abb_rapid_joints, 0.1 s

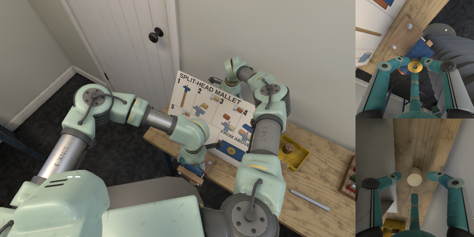R joints 76 36 -108 47 -101 74 -125, 597 -398 63, 0 0 -100, 41 -91 0, 63, tips 0 -40 146, 34 20 147, -34 19 147. L joints 90 -18 -112 96 110 -81 167, 304 -173 154, 0 0 -100, -87 -50 0, 26, tips 0 22 146, 18 -10 146, -18 -10 147. Torso joints 484. Base. Camera 41 -122 964, 49 -2 -87, -16 -99 -6
T_ROB_R: MoveAbsJ [75.8,36.1,-107.9,46.6,-101.0,74.1,-125.0], vmax, fine, tool0;
T_ROB_R: g_MoveTo 63.0;
T_ROB_R: Set_thumb [0.0,-39.9,146.4];
T_ROB_R: Set_index [34.1,19.8,146.7];
T_ROB_R: Set_middle [-34.0,19.5,146.7];
T_ROB_L: MoveAbsJ [89.8,-18.2,-112.0,95.9,110.2,-80.6,167.5], vmax, fine, tool0;
T_ROB_L: g_MoveTo 25.8;
T_ROB_L: Set_thumb [0.0,21.7,146.5];
T_ROB_L: Set_index [17.7,-9.7,146.4];
T_ROB_L: Set_middle [-18.2,-10.0,146.6];
Set_torso [483.8];
Set_base [0.0,0.0,0.0];

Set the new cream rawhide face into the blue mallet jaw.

T_ROB_R: MoveAbsJ [74.8,35.4,-107.5,45.0,-100.7,73.4,-125.6], vmax, fine, tool0;
T_ROB_R: g_MoveTo 55.2;
T_ROB_R: Set_thumb [0.0,-35.4,146.4];
T_ROB_R: Set_index [30.1,17.3,146.7];
T_ROB_R: Set_middle [-30.1,17.5,146.7];
T_ROB_L: MoveAbsJ [89.9,-18.2,-112.0,96.0,110.2,-80.7,167.4], vmax, fine, tool0;
T_ROB_L: g_MoveTo 10.3;
T_ROB_L: Set_thumb [-1.0,10.7,142.2];
T_ROB_L: Set_index [5.5,-1.7,140.2];
T_ROB_L: Set_middle [-4.1,-2.1,139.6];
Set_base [0.1,0.1,0.0];
